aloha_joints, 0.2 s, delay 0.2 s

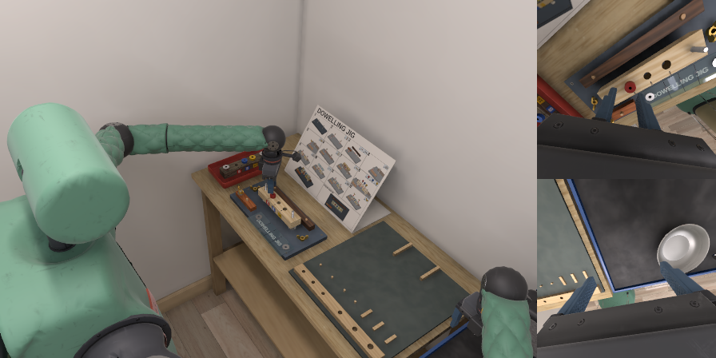R joints 59 49 -60 97 -109 97 -139, 811 -331 200, 0 0 -100, 0 -100 0, 110. L joints 45 60 -52 97 69 -88 -14, 752 480 114, 0 0 -100, -70 -72 0, 34. Torso joints 794. Camera 71 -575 1210, 41 65 -65, 85 -53 1
[0.777, 1.054, -0.914, 1.699, 1.201, -1.543, -0.251, 0.31, 1.031, 0.862, -1.056, 1.690, -1.908, 1.689, -2.425, 1.00, 0.794]

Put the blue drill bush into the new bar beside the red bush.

[0.800, 1.116, -0.908, 1.561, 1.258, -1.508, -0.428, 0.33, 1.032, 0.861, -1.055, 1.688, -1.907, 1.690, -2.425, 1.00, 0.793]
